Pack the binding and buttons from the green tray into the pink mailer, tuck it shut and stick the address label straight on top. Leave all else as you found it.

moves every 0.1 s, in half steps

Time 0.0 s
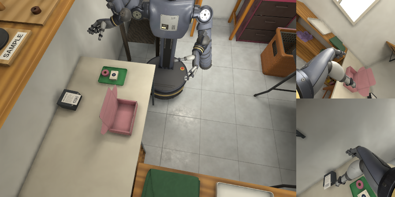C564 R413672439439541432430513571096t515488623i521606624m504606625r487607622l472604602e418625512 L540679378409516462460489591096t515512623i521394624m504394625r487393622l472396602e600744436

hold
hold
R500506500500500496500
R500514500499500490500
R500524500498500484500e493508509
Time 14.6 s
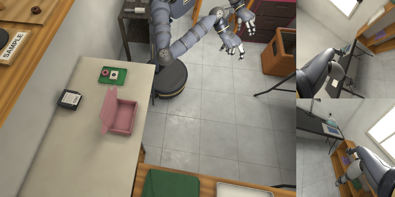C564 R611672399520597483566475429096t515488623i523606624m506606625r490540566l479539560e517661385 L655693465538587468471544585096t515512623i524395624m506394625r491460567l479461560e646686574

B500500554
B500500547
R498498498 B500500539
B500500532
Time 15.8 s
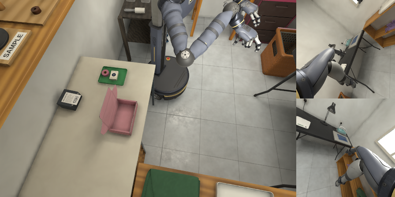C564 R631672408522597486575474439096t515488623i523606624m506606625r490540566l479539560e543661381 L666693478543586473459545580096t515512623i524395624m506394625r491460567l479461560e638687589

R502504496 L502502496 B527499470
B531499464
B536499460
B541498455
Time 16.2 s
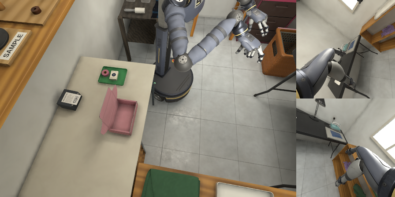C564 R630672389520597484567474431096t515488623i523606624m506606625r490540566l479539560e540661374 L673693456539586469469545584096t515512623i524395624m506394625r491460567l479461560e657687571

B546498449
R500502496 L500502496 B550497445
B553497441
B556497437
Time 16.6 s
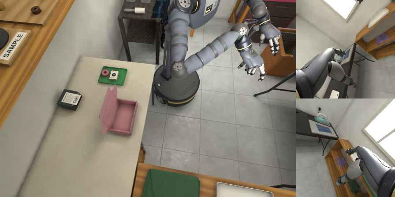C564 R625672366517597481556474421096t515488623i523606624m506606625r490540566l479539560e533661363 L678693425534587463482544588096t515512623i524395624m506394625r491460567l479461560e682687537

B560496434
B563496430
L500500496 B566495428
L498500496 B568495425
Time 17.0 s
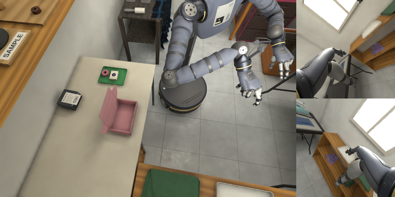C564 R611672330512597477535474410096t515488623i523606624m506606625r490540566l479539560e523661351 L677693374524587456504545589096t515512623i524395624m506394625r491460567l479461560e706687489

R496500498 B569495424
B570495423
B572494420
B573494419
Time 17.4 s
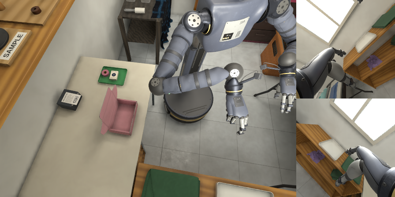C564 R588672298506597475512474404096t515488623i523606624m506606625r490540566l479539560e508661341 L662693325512587451526545586096t515512623i524395624m506394625r491460567l479461560e719687429

B573494421
B573494421
B572494421
B571494422
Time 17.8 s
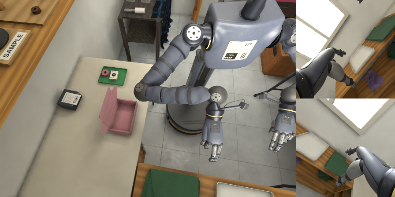C564 R558672272500597474487475404096t515488623i523606624m506606625r490540566l479539560e491661334 L637693280500587450547544577096t515512623i524395624m506394625r491460567l479461560e717687367

B570494424
B568495426
B566495429
B563495430
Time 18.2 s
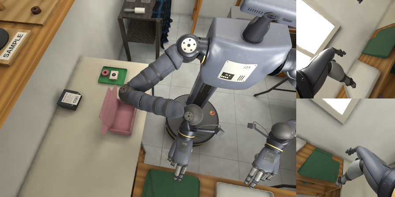C564 R525672256494597475465475410096t515488623i523606624m506606625r490540566l479539560e474661331 L603693245488587451563544564096t515512623i524395624m506394625r491460567l479461560e701687310

B561495433
B558496438
B554496443
B550496447
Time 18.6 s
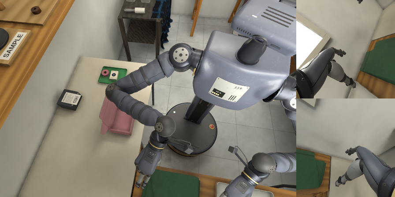C564 R494672249489597477448475418096t515488623i523606624m506606625r490540566l479539560e459661333 L568693223479587455575544550096t515512623i524395624m506394625r491460567l479461560e677687266

R502498502 B546497452
L502498504 B542497459
B537498463
B533498469
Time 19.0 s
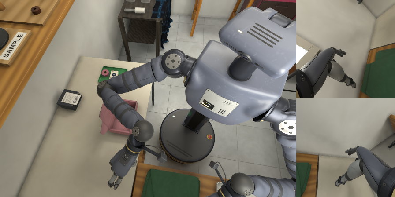C564 R471672248486597479437475427096t515488623i523606624m506606625r490540566l479539560e448661337 L541693211473587458581544539096t515512623i524395624m506394625r491460567l479461560e653687237

L504498500 B528499475
B523499481
R504498500 B517499486
B512499490
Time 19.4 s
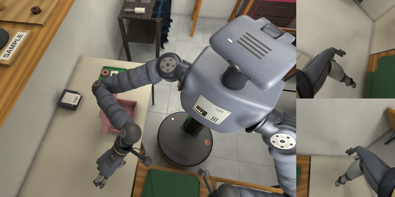C564 R460672248485597480432475431096t515488623i523606624m506606625r490540566l479539560e442661338 L527693206470587460583544533096t515512623i524395624m506394625r491460567l479461560e640687223

R504498500 B507499494
B503499497
B500499492
B499499480
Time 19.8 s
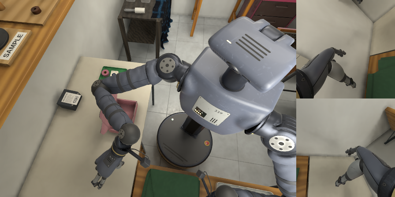C564 R459672248484597480431475432096t515488623i523606624m506606625r490540566l479539560e441661338 L525693206469587461584544532096t515512623i524395624m506394625r491460567l479461560e637687220

R500500504 B500499466
B500499456
B500499449
R498500502 L498500502 B500499442
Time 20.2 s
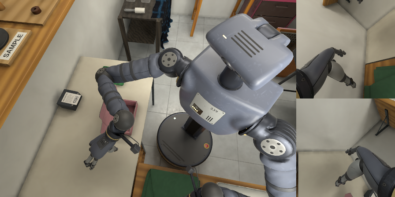C564 R448672266481597482422475442096t515488623i523606624m506606625r490540566l479539560e444661354 L508693214464587465587544520096t515512623i524395624m506394625r491460567l479461560e624687214

B500499435
L500500502 B499499430
B499499426
B499499423
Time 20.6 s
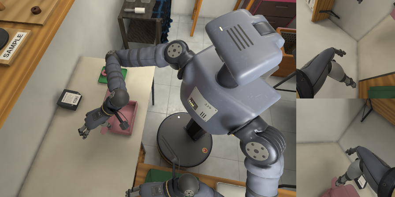C564 R438672295478597487412475461096t515488623i523606624m506606625r490540566l479539560e452661382 L485693231457587474590544500096t515512623i524395624m506394625r491460567l479461560e598687206

R500500502 B499499423
L500498500500502500500 B499499424
B499499427
B499499432
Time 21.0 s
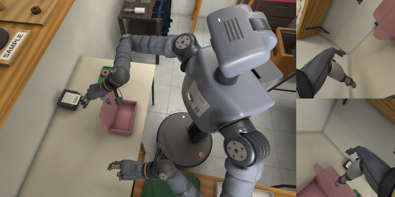C564 R434672323476597491405475480096t515488623i523606624m506606625r490540566l479539560e468661409 L467693252453587484588544481096t515512623i524395624m506394625r491460567l479461560e569686203

B498499438
B498499445
R502498498 L502500498 B499499453
B499499464
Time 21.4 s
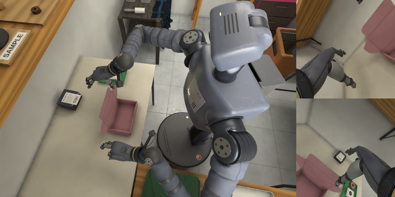C564 R436672350475597496403474498096t515488623i523606624m506606625r490540566l479539560e484661426 L455693273450587493583544465096t515512623i524395624m506394625r491460567l479461560e548686206

B499499475
R498500496 L500500496500498500500 B499499486
R501500494 L502500496
R500500496
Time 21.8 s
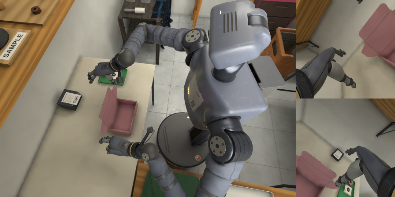C564 R437672354475597497403475501096t515488623i523606624m506606625r490540566l479539560e489661430 L454693277450587494582544463096t515512623i524395624m506394625r491460567l479461560e542687208

hold
hold
hold
R494506513502494500500t500502501i501496501m500498500 B500500500
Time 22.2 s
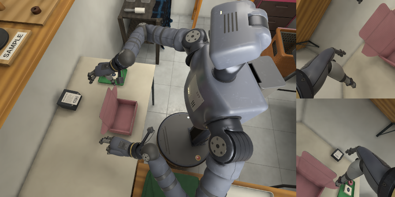C564 R437672354474597497403474500096t515488623i523605624m506606625r490540566l479539560e489661430 L454693277450587494582544463096t515512623i524395624m506394625r491460567l479461560e542687208

R485516526506484499500t500510501i501486501m500489500
R475528545512468497500t500511501i500486501m500488500
R467540563517456496500t500513501i500489500m500488500
R466552571517448494500t500505500i500496500m500495500
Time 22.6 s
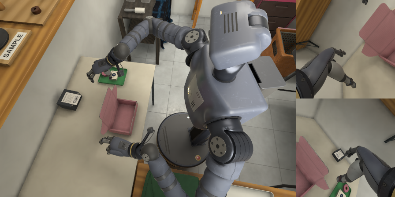C564 R432678363477597500405478477078t515499624i524591626m506594625r490540566l479539560e498659440 L454693277450587494582544463096t515512623i524395624m506394625r491460567l479461560e542687208

R466558573517444494500t500505500m500495500
R468564573517448496500t500510500i500496500m500495500r500500499l500501499
R472570571515454496500t500502500i500500499m500498500r500501500
R474572572514460498500t500509500i500496500m500496500r500500499
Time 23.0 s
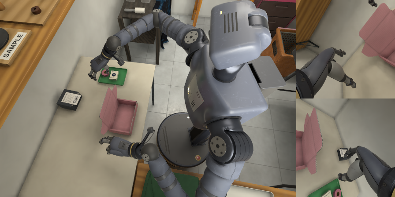C564 R424694381481598505423488438066t515507625i524588625m506589625r490540566l479539559e508655449 L454693277450587494582544463096t515512623i524395624m506394625r491460567l479461560e542687208

R476576572514466500500t500497500i500502500m500501500r500500501
R478576572512470501500
R482576570512472501500
R484572573512474503500
